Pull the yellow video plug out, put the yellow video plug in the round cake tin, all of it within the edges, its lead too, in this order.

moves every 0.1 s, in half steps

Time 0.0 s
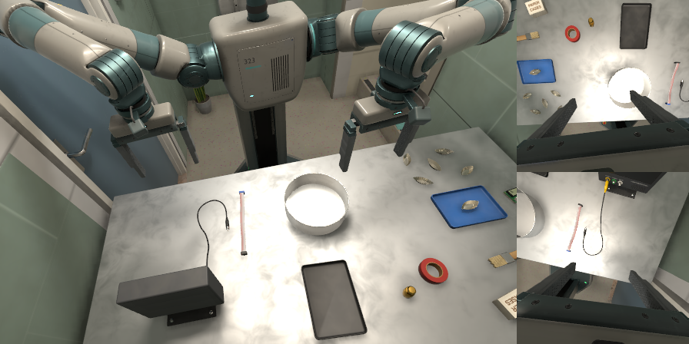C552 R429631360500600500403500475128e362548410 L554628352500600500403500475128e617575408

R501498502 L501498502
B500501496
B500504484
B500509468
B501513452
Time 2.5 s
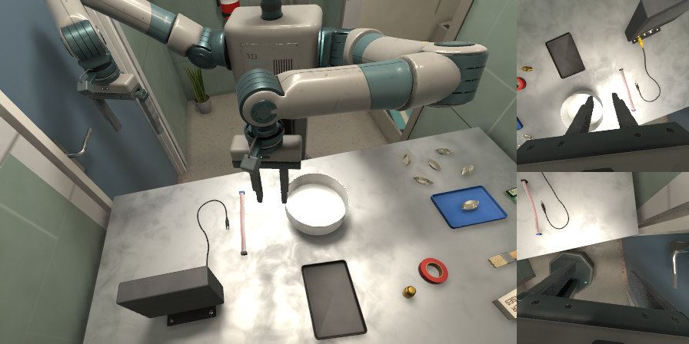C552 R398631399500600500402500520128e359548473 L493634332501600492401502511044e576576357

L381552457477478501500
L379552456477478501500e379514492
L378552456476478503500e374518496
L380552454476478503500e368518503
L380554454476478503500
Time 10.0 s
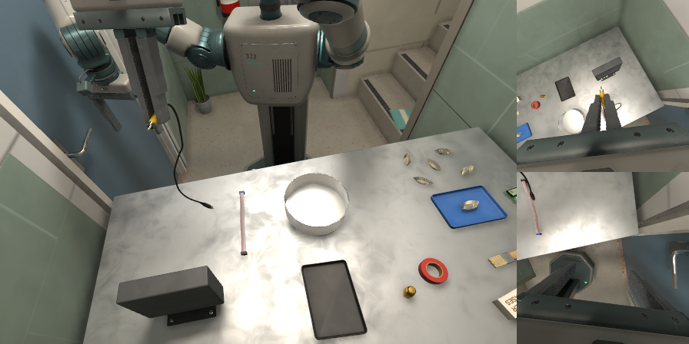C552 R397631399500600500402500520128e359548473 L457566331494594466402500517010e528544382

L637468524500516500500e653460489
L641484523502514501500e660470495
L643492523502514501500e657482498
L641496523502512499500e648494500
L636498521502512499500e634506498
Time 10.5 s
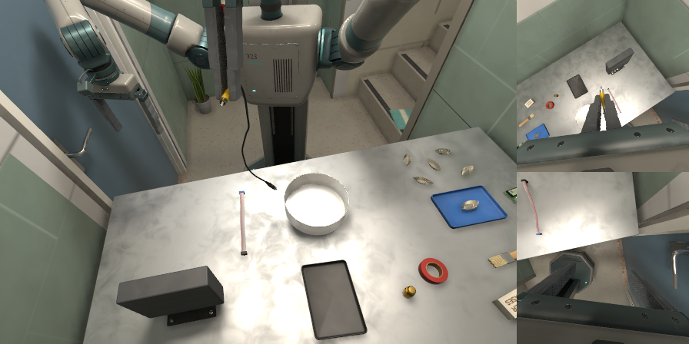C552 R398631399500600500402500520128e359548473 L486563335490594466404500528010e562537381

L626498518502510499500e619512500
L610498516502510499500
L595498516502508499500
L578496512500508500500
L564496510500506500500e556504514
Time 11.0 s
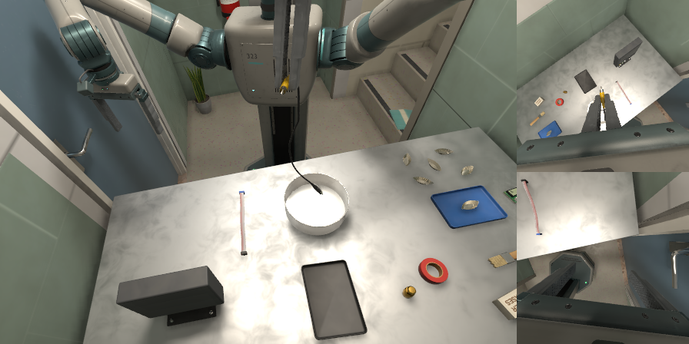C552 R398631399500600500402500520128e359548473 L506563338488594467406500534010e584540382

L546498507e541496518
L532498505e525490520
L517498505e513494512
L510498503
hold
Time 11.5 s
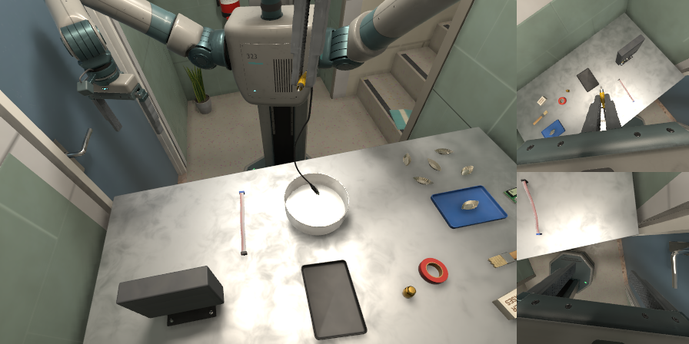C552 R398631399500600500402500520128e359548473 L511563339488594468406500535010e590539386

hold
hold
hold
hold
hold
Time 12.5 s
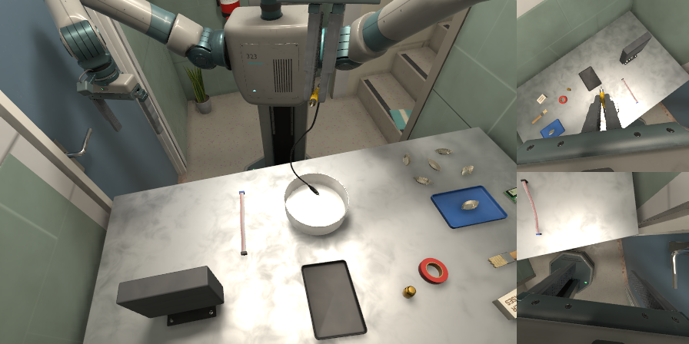C552 R397631399500600500402500520128e359548473 L518571337489593466405500531010e597543385

L577596494491470502500e581540507
L576598497489460503500
L573596501489456503500
L568596503489450501500
L565596507490446499500
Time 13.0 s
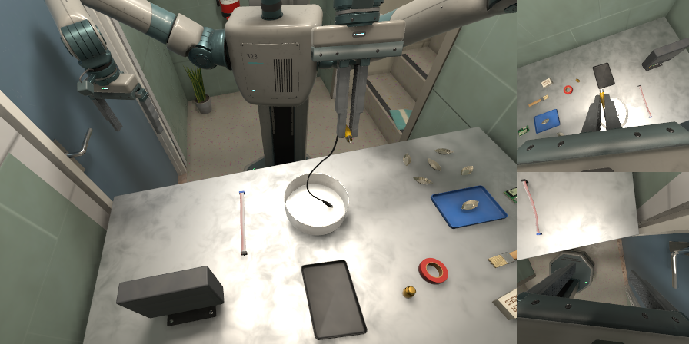C552 R398630399500600500402500520128e359548473 L533592337499590457400500501010e612551387

L561596512490440499500e518510503
L557594519490438499500
L553594526490434497500
L546594534493432496500
L539594539495428496500e455494474
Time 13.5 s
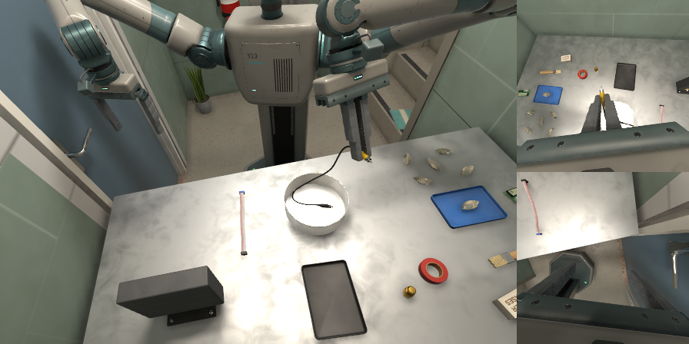C552 R398630399500600500402500520128e359548473 L544613341522587455410500456010e613552386

L531594543495426496500e444492471
L522590546497424497500
L515588548499424498500
L507586548500424500500
L500584544501426502500e434514455
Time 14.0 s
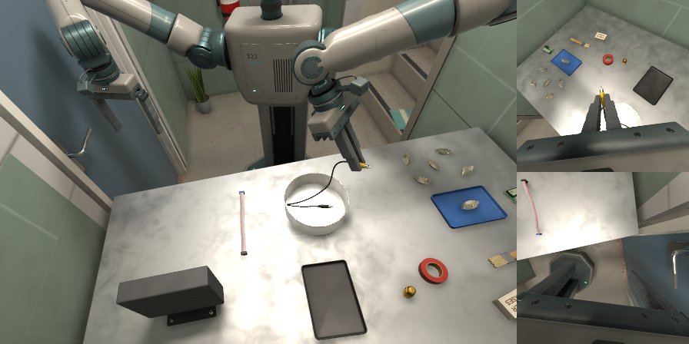C552 R398631399500600500402500520128e359548473 L547632350544585472446500416010e600552379

L491582539501426504500
L484578533503426505500
L475574528502424507500
L470572523502424509500
L465570519499426510500e464536466
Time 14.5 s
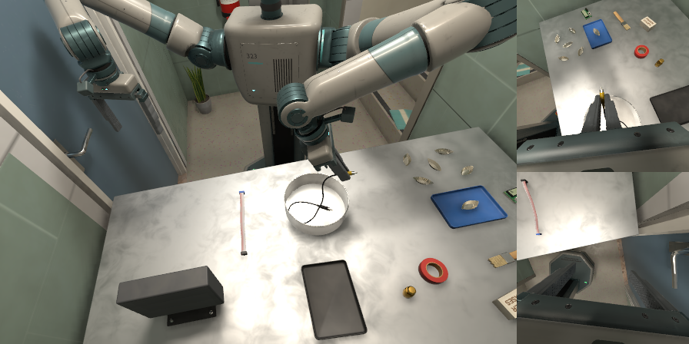C552 R398631399500600500402500520128e359548473 L542648356548587499498501400010e589557370

L464570516499426510500e471536471
L464566515497426512500
L463564512496426513500
L465560513494428513500
L467558513492428512500
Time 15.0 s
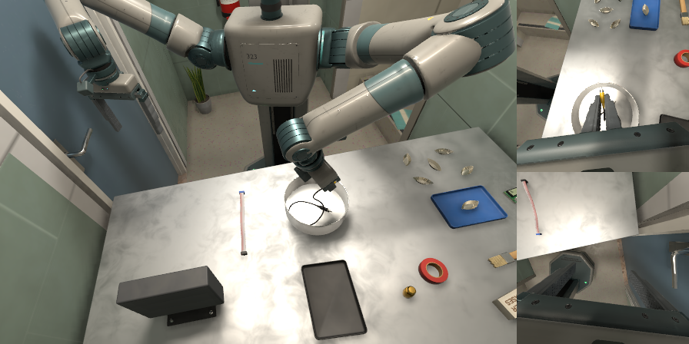C552 R398631399500600500402500520128e359548473 L534662358536591520549500413010e585565365

L471556514490428512500
L475554515488426513500e541546489
L478552517488426513500e552544494
L484550520486426513500e552534501
L486546521485428510500e551536503
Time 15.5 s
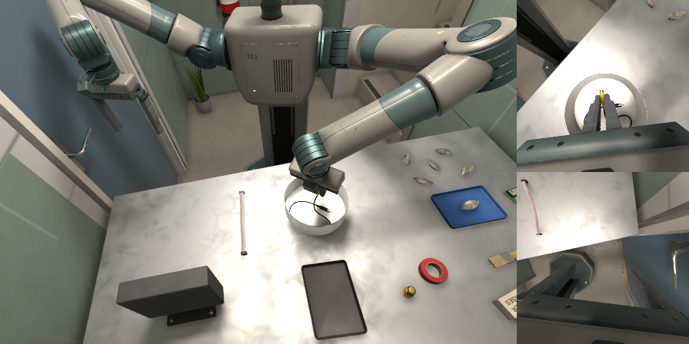C552 R398631399500600500402500520128e359548473 L529673362515595526587500450010e593572363

L485542523483428508500e551538503
L487538521483432508500e543530504
L490534520484438506500e531514507
L495526517489452503500e522510504
L496518513491466502500e515514500
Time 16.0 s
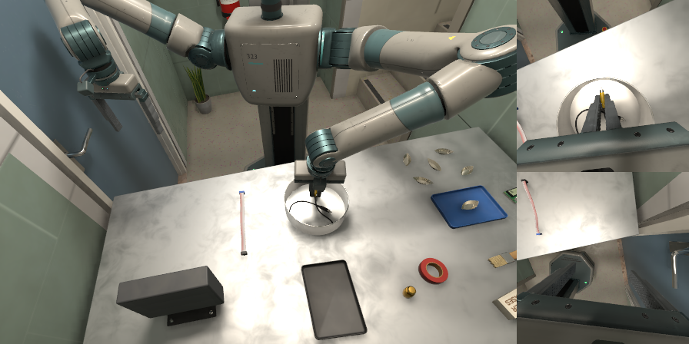C552 R398631399500600500402500520128e359548473 L527681365501598519600500493010e601577364

hold
hold
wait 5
L500500500
hold
hold
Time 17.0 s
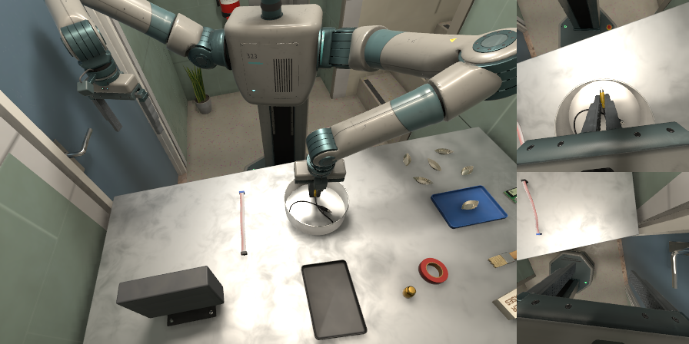C552 R398631399500600500402500520128e359548473 L526682366501598518600500498010e602578364

hold
L501498502500500500512
hold
hold
hold
L502496501
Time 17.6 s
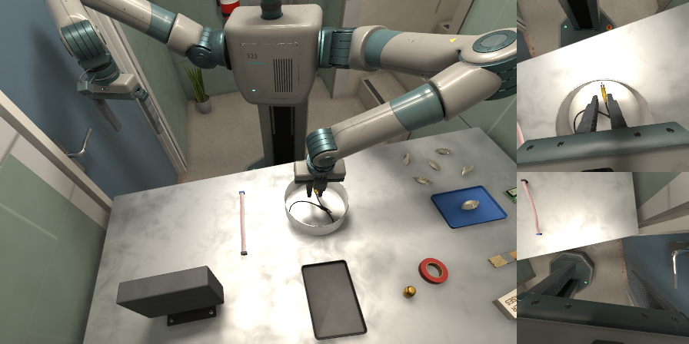C552 R398631399500600500402500520128e359548473 L526682366501598518600500498022e602578364

L502488501
L502478501
L501460502
L501444502
L501422502
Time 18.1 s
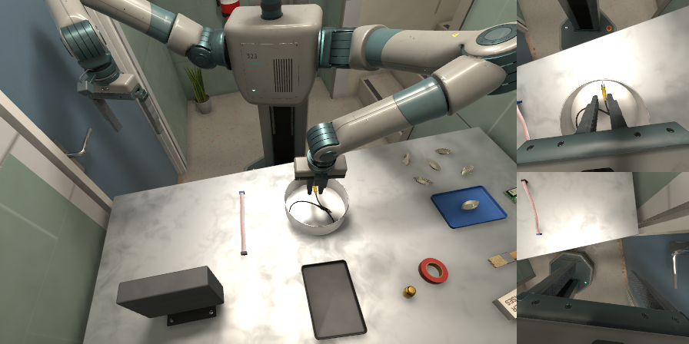C552 R398631399500600500402500520128e359548473 L526677366500598517600500498022e603576366

L501404502500500500530
L501388502
L501384502500500500540e511446534
L501390502500500500521e509448534
L501402502500500500510
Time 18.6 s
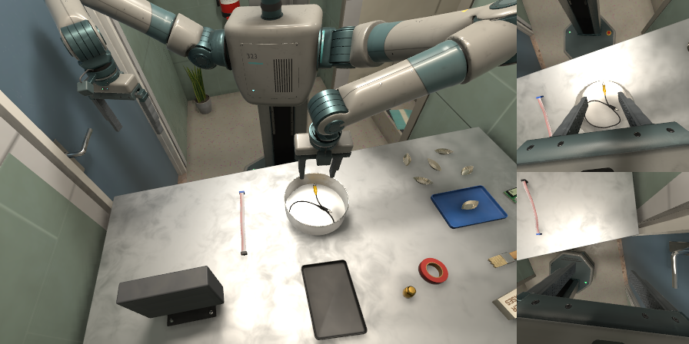C552 R398631399500600500402500520128e359548473 L526655366500599517600500498073e606565372

L501426502
L502450501
L502474501
hold
hold
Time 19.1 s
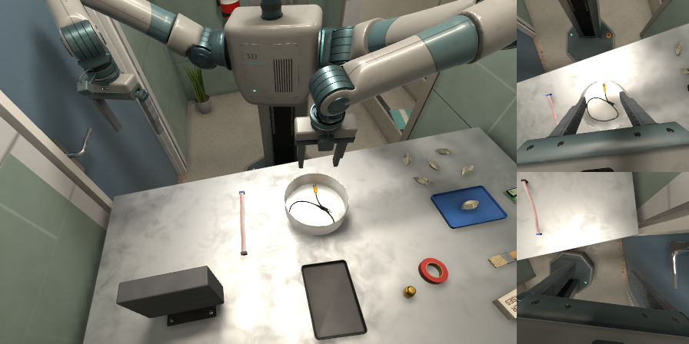C552 R398631399500600500402500520128e359548473 L526645366500599517600500498080e607561376

L501498502
hold
hold
hold
hold
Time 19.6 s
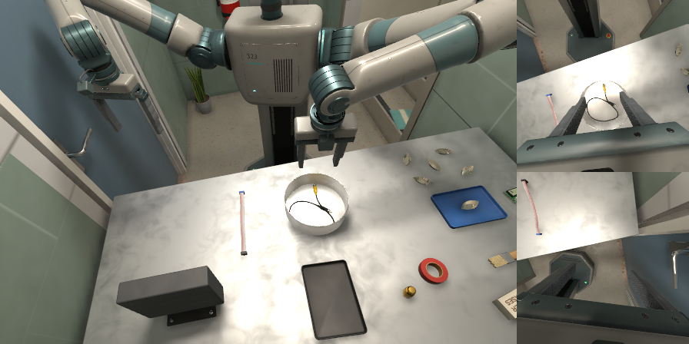C552 R398631399500600500402500520128e359548473 L526644366500599517600500498080e607561376

hold
hold
hold
hold
hold
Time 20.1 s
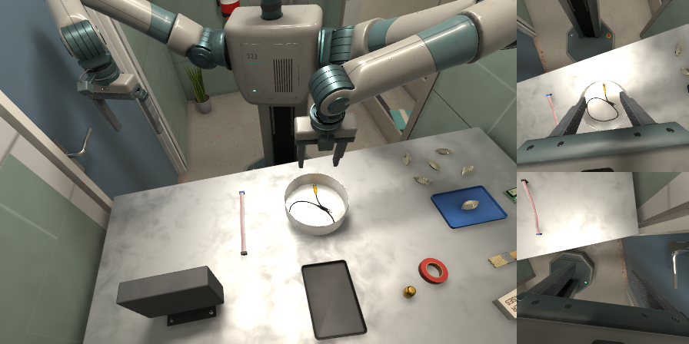C552 R398631399500600500402500520128e359548473 L526644366500599517600500498080e607561376

done
